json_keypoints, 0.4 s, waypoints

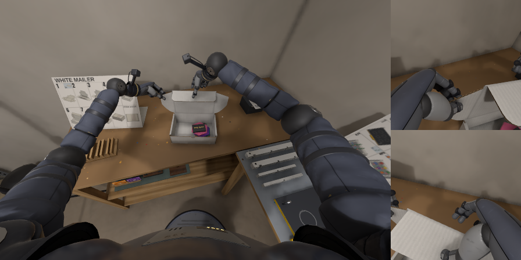R 678 12 243, 0 34 -94, 100 -1 0, 61, tips 16 8 124, 24 84 125, 6 84 125, -10 40 66, -21 39 60. L 688 174 195, 0 -71 -71, -100 0 0, 0, tips 13 -42 124, 22 -54 125, 4 -54 125, -10 -43 56, -22 -42 51. Base. Head 1 52. Camera 124 0 631, 62 1 -79, 1 -100 0
{"right": {"points": [678.1, -29.0, 355.9, 637.7, 12.4, 243.3, 718.4, 11.8, 243.0], "thumb": [16.1, 8.5, 124.2], "index": [23.8, 84.0, 125.3], "middle": [6.3, 84.3, 125.4], "ring": [-10.1, 40.2, 65.8], "little": [-21.4, 38.8, 59.6]}, "left": {"points": [688.4, 259.1, 280.1, 678.3, 174.3, 195.2, 698.3, 174.3, 195.3], "thumb": [13.4, -41.8, 124.3], "index": [21.9, -53.9, 125.1], "middle": [4.0, -53.5, 125.0], "ring": [-9.9, -43.2, 56.0], "little": [-22.0, -41.7, 50.7]}, "base": [0.0, 0.0, 0.000], "head": [0.010, 0.906]}

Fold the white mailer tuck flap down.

{"right": {"points": [692.2, -28.7, 322.2, 652.3, 12.5, 209.5, 732.2, 11.9, 209.3], "thumb": [14.1, 9.5, 124.2], "index": [23.7, 84.2, 125.5], "middle": [6.3, 84.0, 125.4], "ring": [-10.1, 40.3, 65.6], "little": [-21.1, 38.8, 59.6]}, "left": {"points": [689.5, 259.5, 279.4, 679.3, 174.8, 194.5, 699.3, 174.7, 194.5], "thumb": [14.9, -72.8, 108.3], "index": [20.5, -38.4, 118.2], "middle": [5.1, -38.0, 115.9], "ring": [-10.2, -42.6, 55.8], "little": [-21.7, -41.7, 50.7]}}
